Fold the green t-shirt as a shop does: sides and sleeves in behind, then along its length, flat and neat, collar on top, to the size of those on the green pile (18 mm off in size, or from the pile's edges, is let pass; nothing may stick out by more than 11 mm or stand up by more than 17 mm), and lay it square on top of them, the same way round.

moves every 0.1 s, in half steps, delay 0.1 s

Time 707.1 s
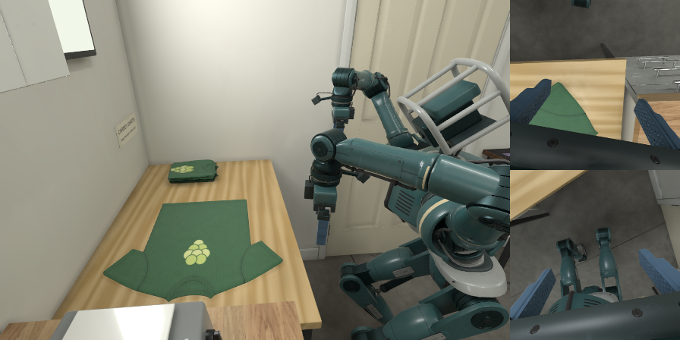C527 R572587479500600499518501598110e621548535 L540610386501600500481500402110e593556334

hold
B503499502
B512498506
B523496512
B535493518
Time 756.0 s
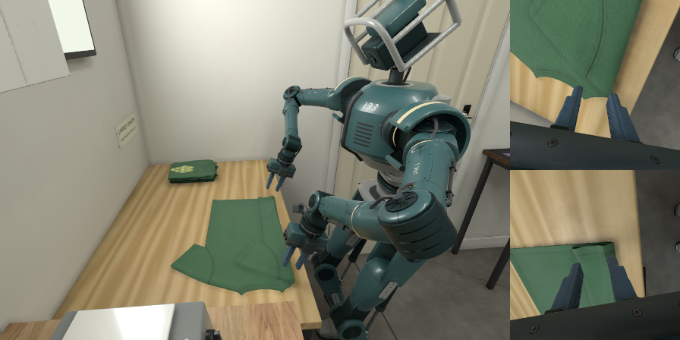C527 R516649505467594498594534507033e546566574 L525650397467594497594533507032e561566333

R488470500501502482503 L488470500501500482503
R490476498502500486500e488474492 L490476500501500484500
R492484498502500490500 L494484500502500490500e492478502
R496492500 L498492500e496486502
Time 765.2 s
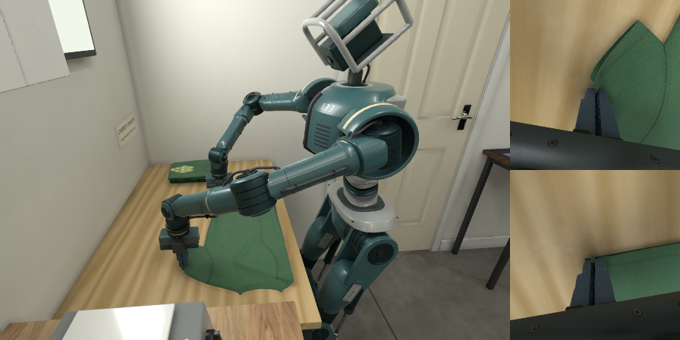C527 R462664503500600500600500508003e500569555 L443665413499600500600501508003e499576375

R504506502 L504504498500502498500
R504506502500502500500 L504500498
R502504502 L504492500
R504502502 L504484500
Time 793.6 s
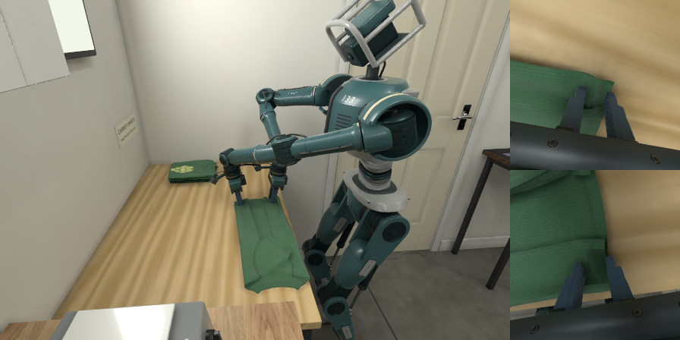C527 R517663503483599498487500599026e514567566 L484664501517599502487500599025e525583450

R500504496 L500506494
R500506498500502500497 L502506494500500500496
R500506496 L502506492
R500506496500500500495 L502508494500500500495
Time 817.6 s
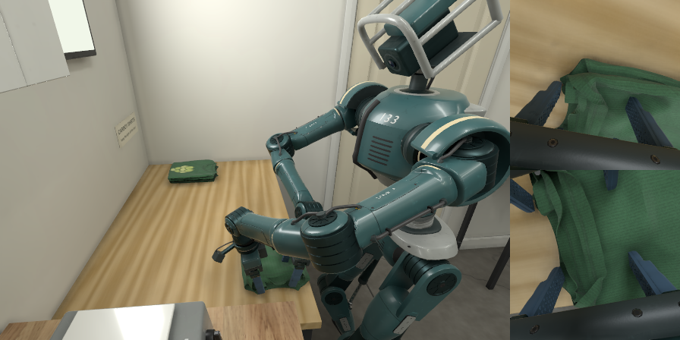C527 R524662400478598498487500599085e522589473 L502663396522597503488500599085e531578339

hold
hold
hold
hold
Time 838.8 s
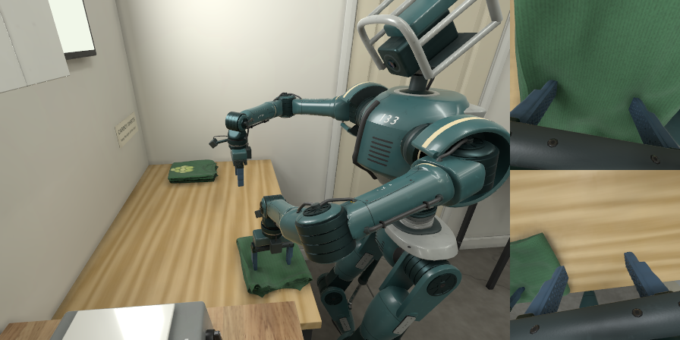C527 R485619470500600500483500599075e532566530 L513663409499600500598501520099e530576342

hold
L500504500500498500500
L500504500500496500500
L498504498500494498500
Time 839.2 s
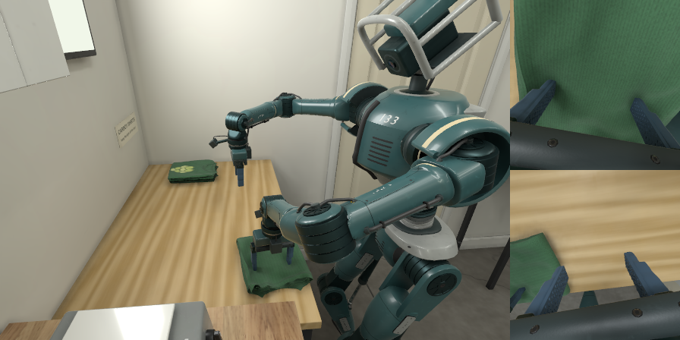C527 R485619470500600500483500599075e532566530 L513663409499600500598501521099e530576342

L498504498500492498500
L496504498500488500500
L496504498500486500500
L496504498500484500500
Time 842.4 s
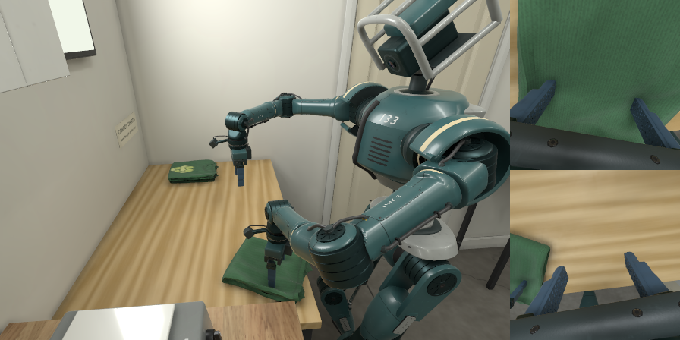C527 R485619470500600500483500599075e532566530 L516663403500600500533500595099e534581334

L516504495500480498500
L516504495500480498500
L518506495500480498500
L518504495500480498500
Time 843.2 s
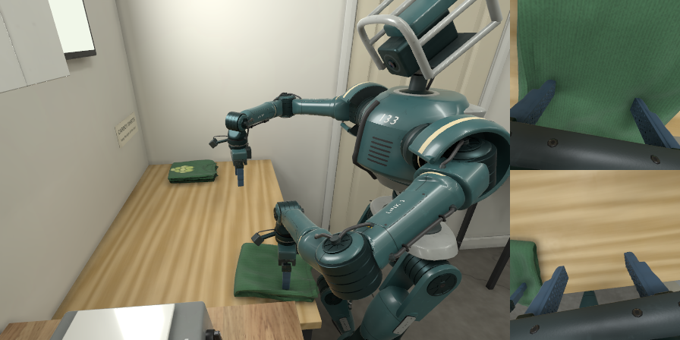C527 R485619470500600500483500599075e532566530 L522663401500600500505500600099e537584331

L516504497500486498500
L514504498500488498500
L512506498500490498500
L510506498500494498500
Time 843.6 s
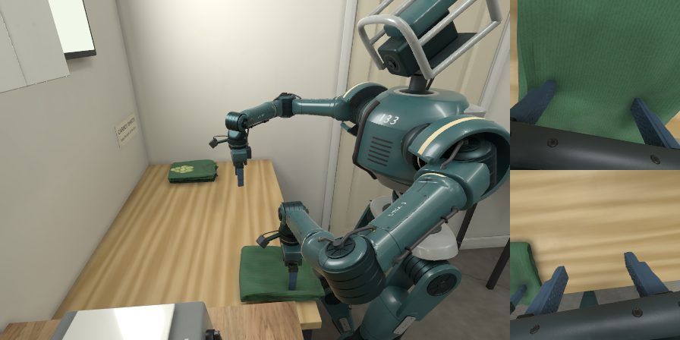C527 R485619470500600500483500599075e532566530 L525663401500600500496500600099e538585330

L510504498500494498500
hold
L504504500
hold
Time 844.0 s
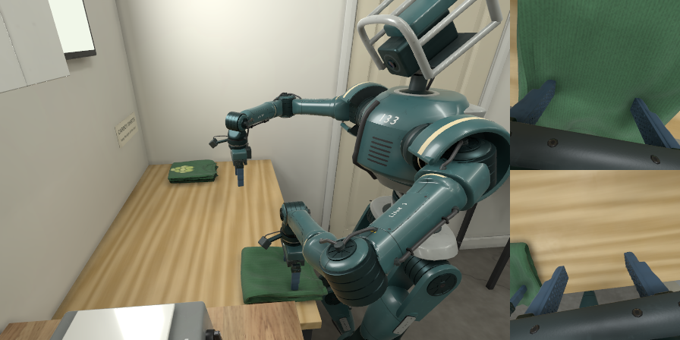C527 R485619470500600500483500599075e532566530 L526663401500600500492500600099e539585329

hold
hold
L502492500500500500500
L502482500
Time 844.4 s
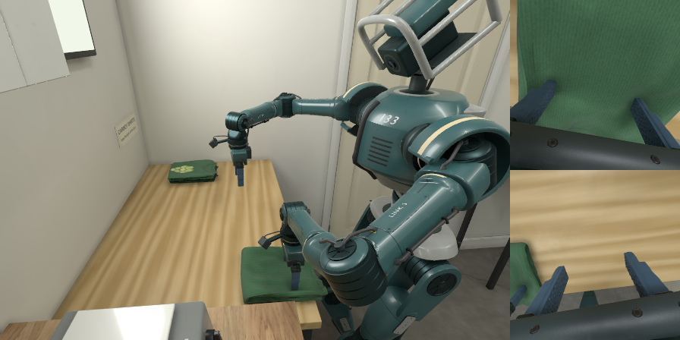C527 R485619470500600500483500599075e532566530 L526662401500600500492500600099e539585329

L502468500
L500456500
L498448502
L496450500
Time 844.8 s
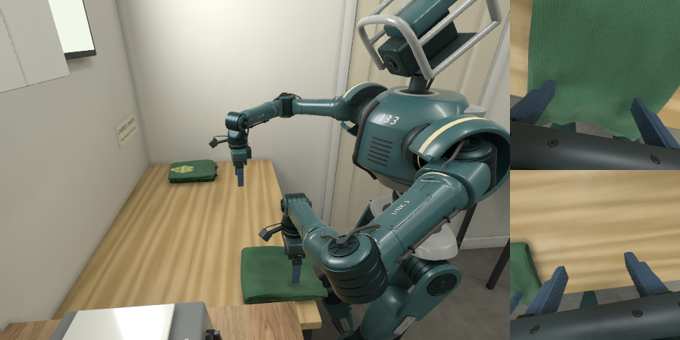C527 R485619470500600500483500599075e532566530 L526655401500600500492500600099e538582328

L492450500
L490450500
L486452500
L484452499
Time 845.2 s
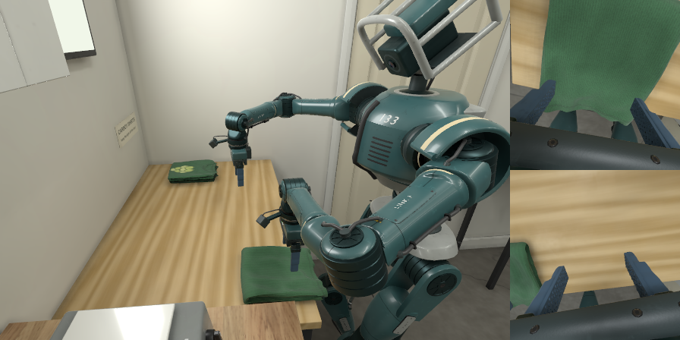C527 R485619470500600500483500599075e532566530 L525644401500600500492500600099e537577327

L480452499
L478452499
L478454499
L476454499e494468500
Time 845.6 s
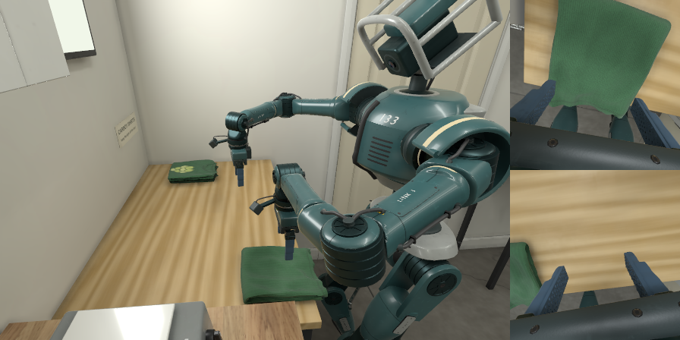C527 R485619470500600500483500599075e532566530 L520633400500600500492500600099e536572327

L480464499
L484474499
L492488498
hold
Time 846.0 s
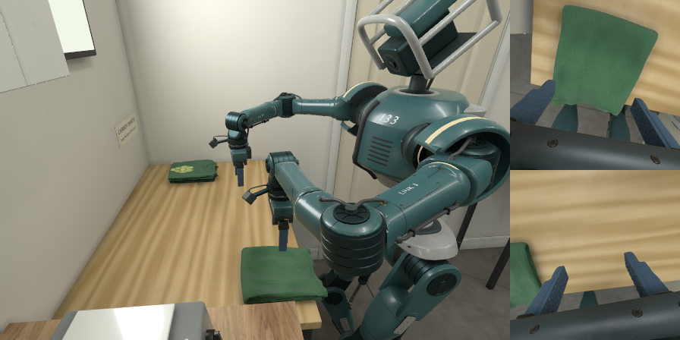C527 R485619470500600500483500599075e532566530 L516626400500600500492500600099e535567327

L500500500
hold
hold
B499499504
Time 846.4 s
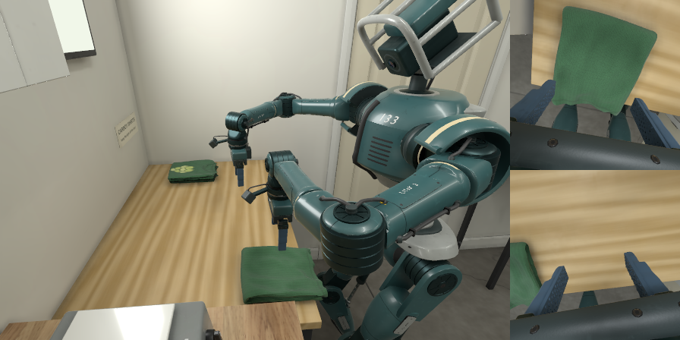C527 R485619470500600500483500599075e532566530 L516626400500600500492500600099e535566327

B497496510
B494493517
B492490524
B490487531
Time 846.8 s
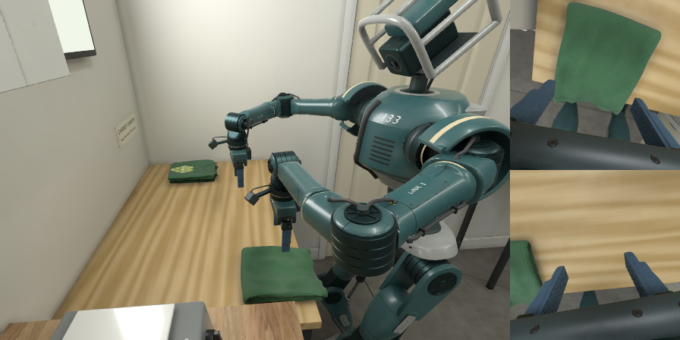C527 R485619467500600500479500598075e529566529 L519626399500600500487500599099e542566327

B488484538
B486481544
B485479550
B483477556
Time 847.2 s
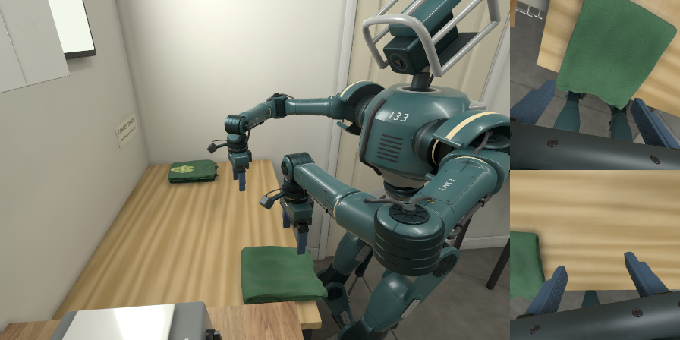C527 R485619460500600500468500595075e524566527 L527626396500600500477500597099e554566327

B482475560
B480472565
B479470570
B478469574
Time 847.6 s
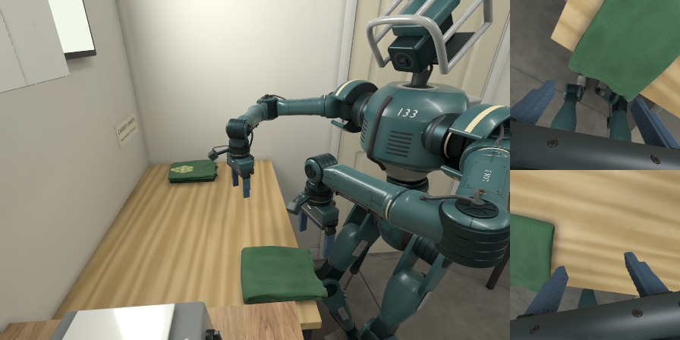C527 R488619449500600500451500587075e513566521 L541626393500600500459500591099e580566330

B477468577
B476467579
B476465582
B476464583
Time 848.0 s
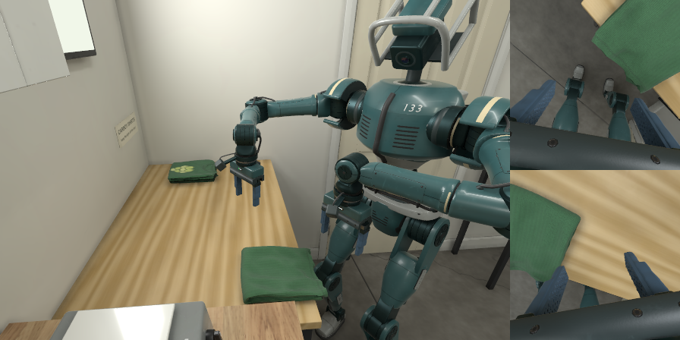C527 R494619435500600500432500573075e502566512 L559626393500600500439500579099e611566341

B475464584
B475464584
B475464584
B476465583
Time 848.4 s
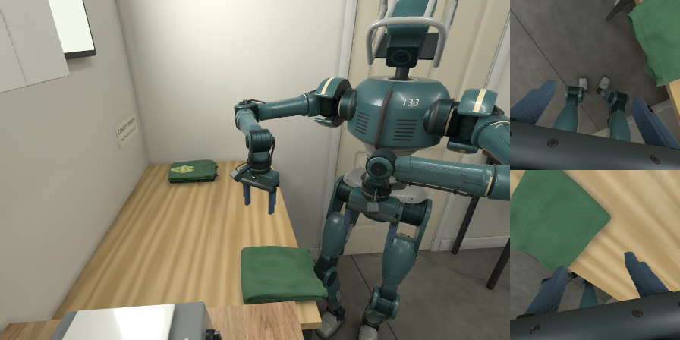C527 R504619423500600500416500554075e493566499 L577626399500600500421500561099e641566361

B476466581
B476466580
B477467577
B478468575
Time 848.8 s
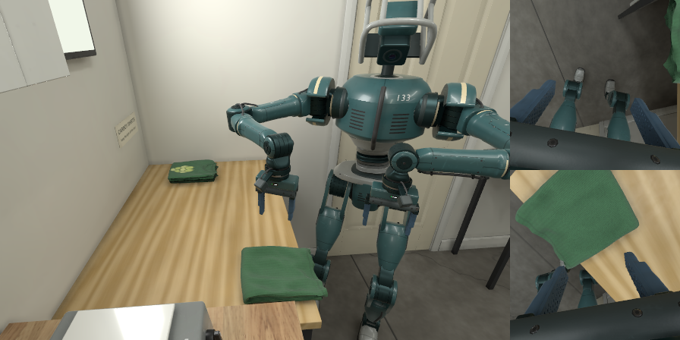C527 R517619413500600500405500531075e487566484 L593626408500600500408500540099e664566387

B479470570
B480472566
B482475561
B483477556
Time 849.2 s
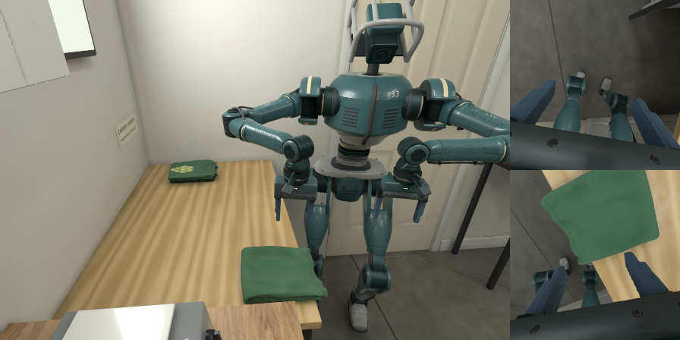C527 R529619408500600500401500511075e485566471 L605626419500600500402500520099e679566414

B484479550
B486481544
B488484538
B490487532
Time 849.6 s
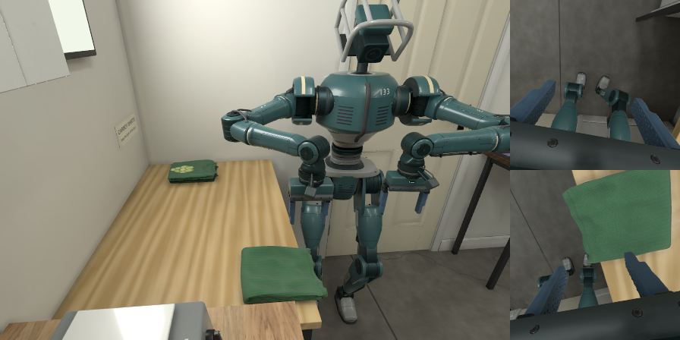C527 R538619406500600500400500496075e485566461 L611626428500600500400500505099e686566435

B493490525
B495493518
B496496511
hold
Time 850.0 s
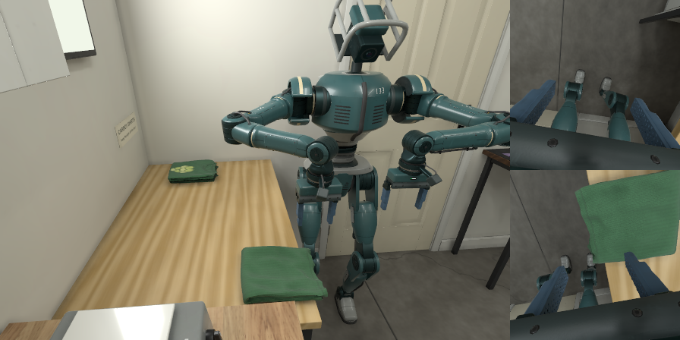C527 R542619405500600500401500489075e486566456 L614626432500600500400500498099e688566445

hold
hold
hold
hold
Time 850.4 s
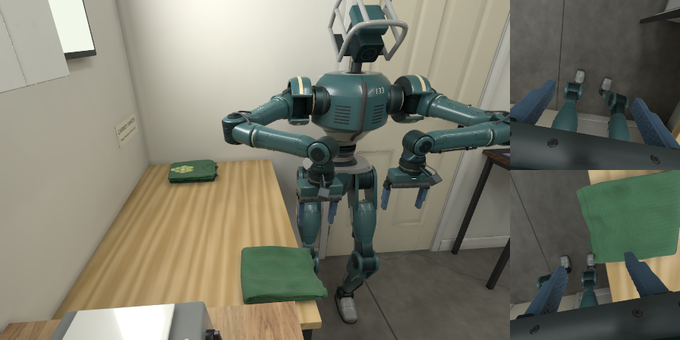C527 R542619405500600500401500489075e486566456 L614626432500600500400500498099e688566447

hold
R500504500 L500504500
R500518500e500518500 L500518500e500518500
R500534500e500534500 L500534500e500534500
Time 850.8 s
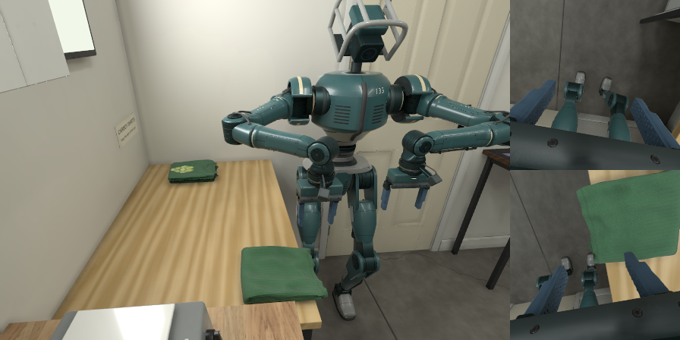C527 R542620405500600500401500489075e486566456 L614627432500600500400500498099e688567447

R500548500e500544500 L500546500e500544500
R500550500e500546500 L500550500e500546500
R500550500e500548500 L500552500e500548500
R500546500e500546500 L500546500e500546500
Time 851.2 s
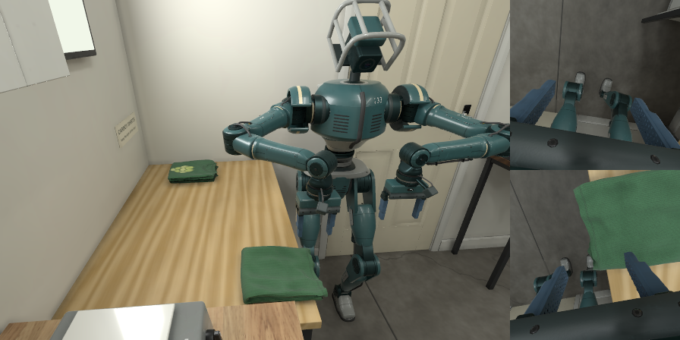C527 R542630405500600500401500489075e486575456 L614637432500600500400500498099e688575447

R500544500e500544500 L500544498e500544500
R500542500e500542500 L500542500e500542500
R500536500e500540500 L500536500e500540500
R500522500e500532500 L500522500e500530500
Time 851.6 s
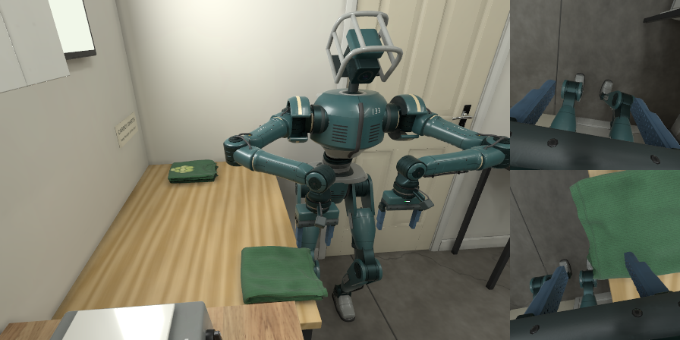C527 R542640405500600500401500489075e486584456 L614647432500600500400501498099e688585447

R500508500
hold
hold
hold
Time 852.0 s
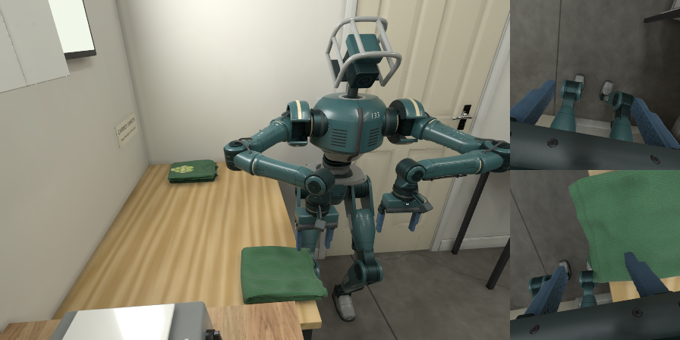C527 R542642405500600500401500489075e486588456 L614648432500600500400500498099e688589447

hold
hold
L494504504502498502500
L482508511504496508500
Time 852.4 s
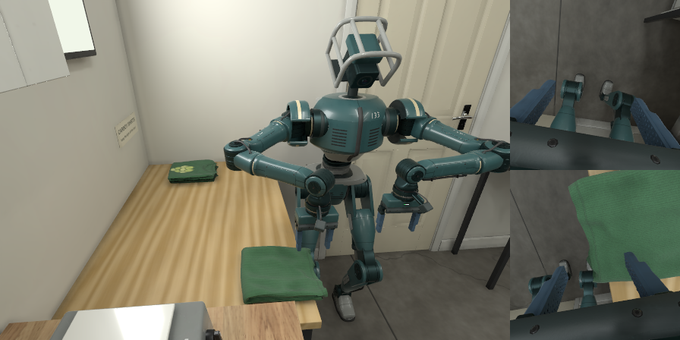C527 R542642405500600500401500489075e486588456 L614649432500600501400500498099e688589447

L469510517509492516500e498512500
L455514525515488522500e498514500
L439516534519484525500e492520498
L427514540523480531500e492526500
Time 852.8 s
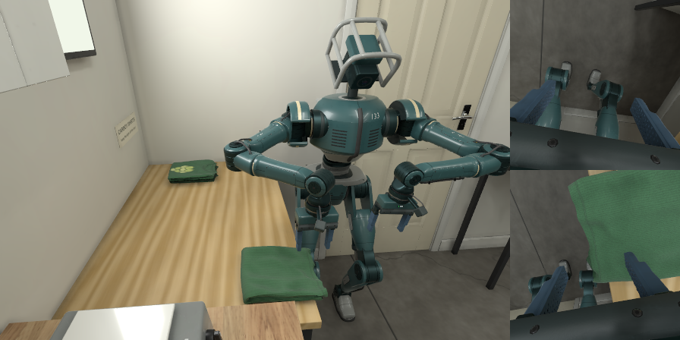C527 R542642405500600500401500489075e486589456 L606651437487599508401488490099e688591447

R500500500 L417510547529474535500e492534502
L408502551535470539500e488536502
L398492551541464543500e488538504
L395482547547458545500e486542506
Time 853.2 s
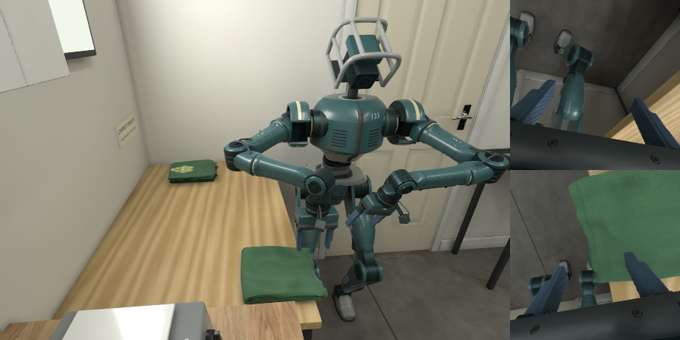C527 R542642405500600500401500489075e486589456 L587653447459588525412468466099e685598447

L393472539553452544500e484548509
L395460527559448544500e484552513
L402452515563446544500e484552515
L412450499569442542500e485554519
